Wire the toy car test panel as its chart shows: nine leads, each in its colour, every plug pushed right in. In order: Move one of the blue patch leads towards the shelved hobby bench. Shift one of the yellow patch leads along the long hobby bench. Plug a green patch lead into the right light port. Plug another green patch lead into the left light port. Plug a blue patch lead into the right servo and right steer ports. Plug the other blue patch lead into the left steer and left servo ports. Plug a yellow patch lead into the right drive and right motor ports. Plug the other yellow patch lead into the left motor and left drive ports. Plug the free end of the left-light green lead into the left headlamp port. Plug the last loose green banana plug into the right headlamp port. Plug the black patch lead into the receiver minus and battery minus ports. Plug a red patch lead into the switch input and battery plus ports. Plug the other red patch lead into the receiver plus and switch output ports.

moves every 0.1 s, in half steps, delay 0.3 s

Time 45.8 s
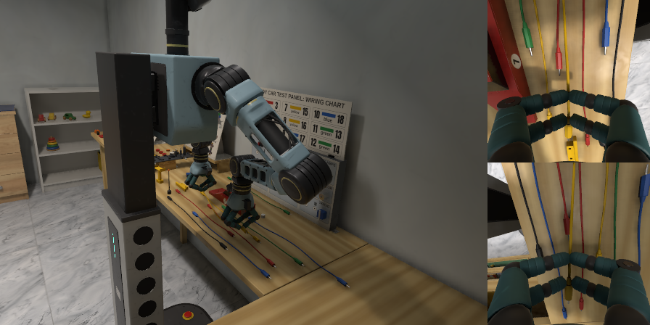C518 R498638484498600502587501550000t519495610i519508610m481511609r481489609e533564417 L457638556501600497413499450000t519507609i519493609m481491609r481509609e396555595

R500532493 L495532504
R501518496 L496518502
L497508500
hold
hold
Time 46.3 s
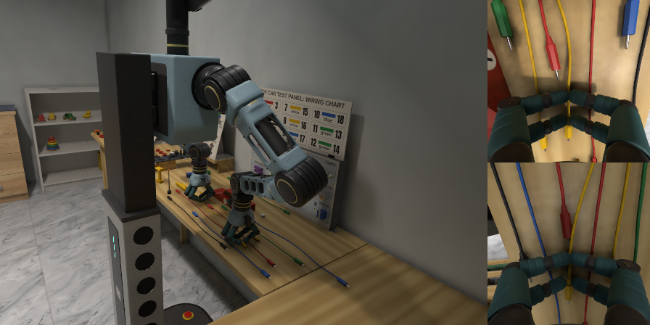C518 R499650483498600503587500550000t519495610i519508610m481511609r481489609e531566418 L456650557501600497413500450000t519507609i519493609m481491609r481509609e397559593

hold
Rt500502498 Lt500499499i500502499
R498496499t500498499i500500498m500501499r500499499 L500496500t500502499i500499499m500499499r500501499
R498486499t500492499i500506499m500504500r500496500 L498486499t500508500i500493500m500495500r500505500
R500472500t500489499i500509499m500506500r500494500 L497474500t500510500i500490500m500492500r500508500
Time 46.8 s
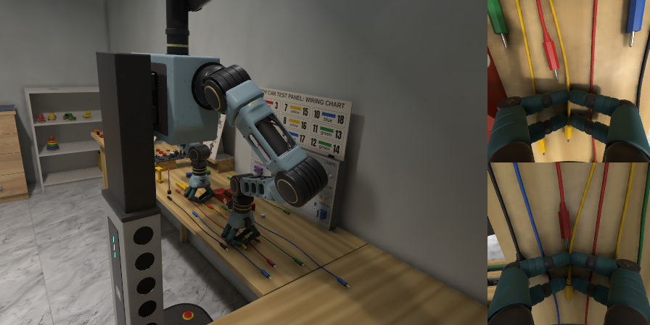C518 R499650483498600503587500550000t519495610i519508610m481511609r481489609e531566418 L456651557502600497413500450000t519507609i519493609m481491609r481509609e397559593

R500450503500496500500t500490500i500509500 L492454501
R506432509498488499500 L481438509
R515418523498466499500t500498500 L459430522500498500500
R525414541497444498500i500501500 L437432538500496500500
R540430564496424495500 L440444555500494500500
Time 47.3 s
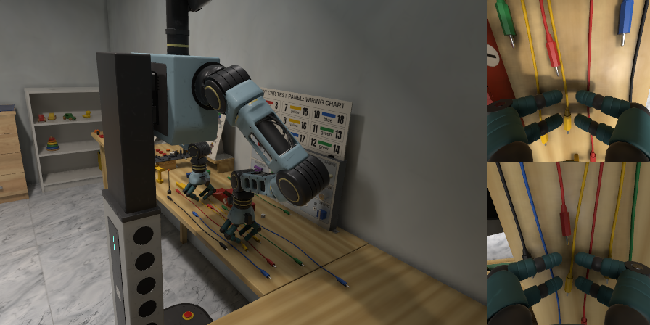C518 R499644483498600503586500552017t519483609i519516609m481517609r481483609e532564417 L455644558502600497413500450017t519517609i519484609m481483609r481516609e395556594

R550454581496412495500e543492581 L459458566
R560478591496406495500e540492591 L494476572500496500500
R567492594496404495500e537488592 L524492572
R570498594498402493500e531484590 L544502569
R572500595499402494500 L554508565
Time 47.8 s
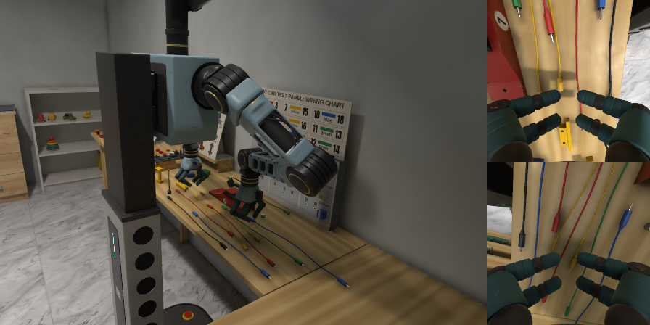C518 R507632496500600500551500586019t519483609i519517609m481517609r481483609e540562428 L446634568502600497415500448018t519517609i519483609m481483609r481517609e386540598

R573498593500402493500 L556508563
R576500593502404494500 L557508564
R577502594503404492500 L557508564500498500500
R579508592505408494500 L558508563e541524508
R570532584504426495500 L558510563
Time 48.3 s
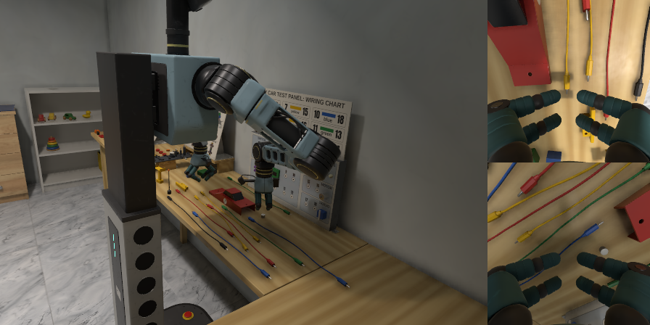C518 R520632513503600500492500600019t519483609i519518609m481517609r481483609e544559442 L455635581502600497415500447018t519517609i519483609m481483609r481517609e389542599

R558558570502448497500 L558508563
R545570553502472497500 L557508564
R538566543 L557508564
R538550536 L557508561
R542532534 L557508561
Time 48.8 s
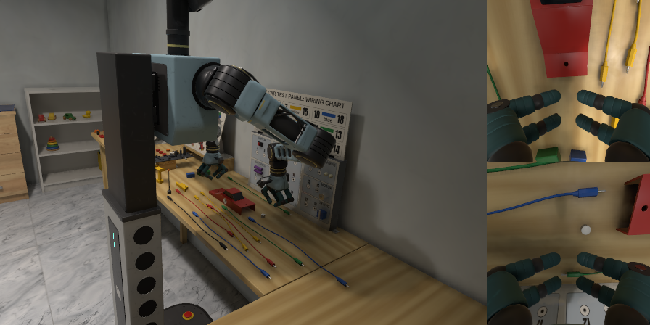C518 R535639532505600503442500581019t519483609i519518609m481517609r481483609e544557459 L468637596502600496416499446018t519517609i519483609m481483609r481517609e399548600

R544520532 L557508561
R542516528 L557510561
R529518518 L557508561
R516522509 L552508558
R503524502 L545504547
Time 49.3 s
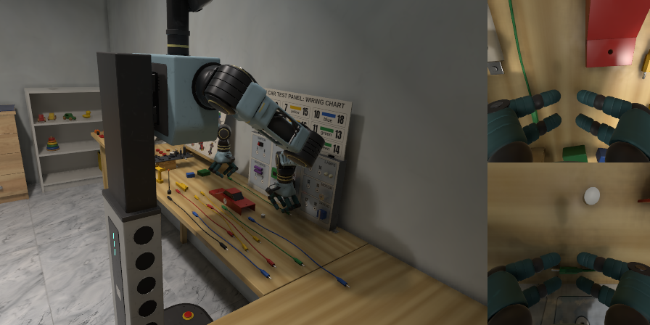C518 R544646539506600504440500580019t519483609i519517609m481517609r481483609e540559467 L480640609502600496416499446018t519517609i519483609m481483609r481517609e410553600

R500522497 L533504536
R498514496 L519502521
R496506495 L510500510
R490502490
R482502484e504498491
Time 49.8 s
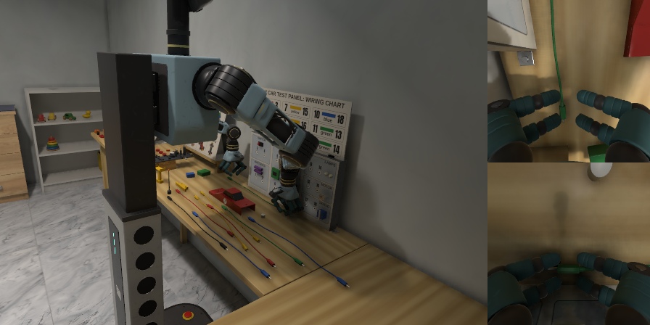C518 R546650541506600504440500580018t519483609i519517609m481517609r481483609e537561470 L488641618502600496416499446018t519517609i519483609m481483609r481517609e419556599

R474502478e509498484
R469502475
R467502471
R467502471t500499501i500500501
R467502474
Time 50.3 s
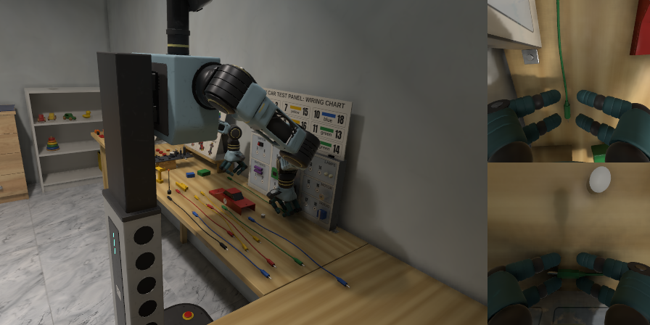C518 R543651539506600505440500580017t519483608i519517608m481517609r481483609e538561469 L489641619502600497416500446018t519517609i519483609m481483609r481517609e420556599

R472502477
R480500483t500499502i500501502 L500498497
R488498489
R495490494
R496478495500502500500
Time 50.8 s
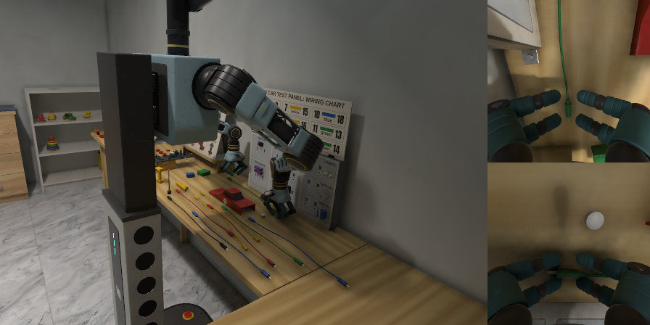C518 R537651534506600505440500580017t519483609i519516609m481517609r481483609e540561463 L489641619502600497416500446018t519517609i519483609m481483609r481517609e420556599

R494462498499512502500i500501500
R489454502499528504500t500500499i500500499
R478458506497554508500
R467468511496578509500
R461476513496594512500
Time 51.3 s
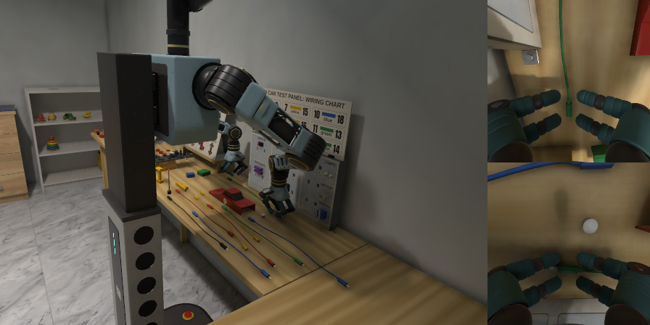C518 R536647534506600504443500582019t519482610i519518610m481517609r481483609e541560462 L489641619502600497416500446018t519517609i519483609m481483609r481517609e420556599

R462480514498602513500e482514514
R473486517499606512500e483514510
R486490519501608508500e482514511
R500498520501608506500e482516511
R512500521502604501500
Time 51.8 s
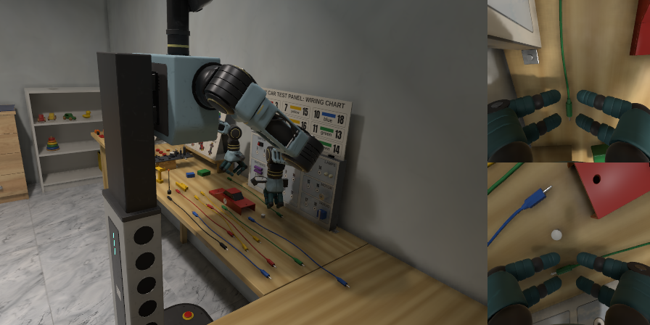C518 R529641537499600500503500600019t519482609i519517609m481517609r481483609e538562464 L489641619502600497416500446018t519517609i519483609m481483609r481517609e420556599

R516502519502594501500
R517502515500580500500
R515502511500562500500
R511502505501544498500
R506500502501526498500
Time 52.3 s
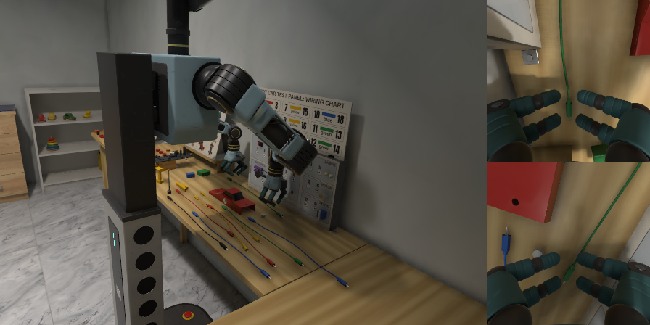C518 R531641541497600502567500575019t519482609i519517609m481517609r481483609e535565466 L489641619502600497416500446018t519517609i519483609m481483609r481517609e420556599

hold
hold
hold
hold
hold
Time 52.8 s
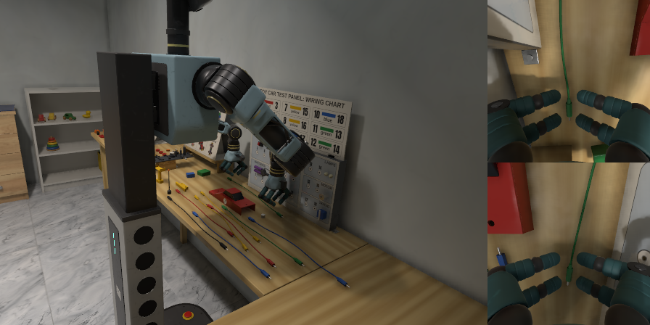C518 R532641542498600503580500560019t519482609i519517609m481517609r481483609e534566467 L489641619502600497416500446018t519517609i519483609m481483609r481517609e420556599

hold
R502516497500502500500t500495500i500505500m500505500r500495500 L502514494500490500500
R504532498500504500500 L505530494500484500500
R504544498 L506542492500482500500
R504544498500504500500 L504542495500486500500
R502538497 L502538494
R500532497 L498532496
R500520497 L498520496
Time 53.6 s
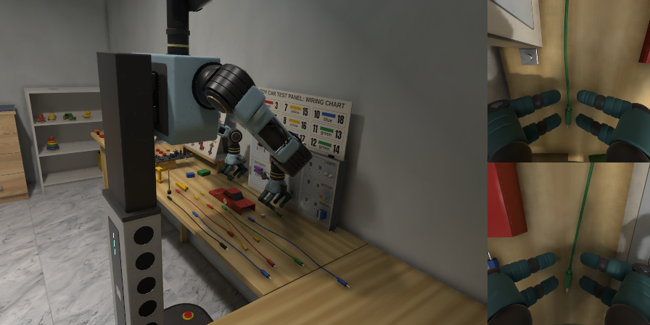C518 R533647542498600502581500558028t519478609i519522609m481522609r481478609e532568468 L490647618502600497420500440018t519517609i519483609m481483609r481517609e423558597

R500510497 L500510497
hold
R500502497
hold
Lm500500501
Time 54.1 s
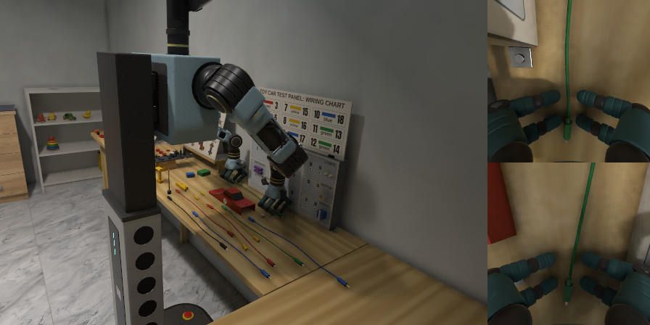C518 R533651542498600502582500558028t519477609i519522609m481522609r481478609e530568469 L490651618502600497421500438018t519517609i519483609m481483609r481517609e425560595

Lr500500501
Rm500501501r500499501
hold
Lr500501501
hold
Lm500500502
R500502497t500505500i500495500m500496501r500504501 Lt500495500i500505500m500504501r500496501
R500504497 L498502499
Rt500505500i500495500m500496501r500505501 L498504499t500495500i500505500m500505500r500495500
Rt500505500i500495500m500495501r500505501 Lt500495500i500505500m500505500r500495500
R500504497502500501500t500505500i500495500m500496501r500504501 Lt500495500i500505500m500504500r500496500
Rt500505500i500495500m500496501r500504501 Lt500495500i500505500m500504501r500496501
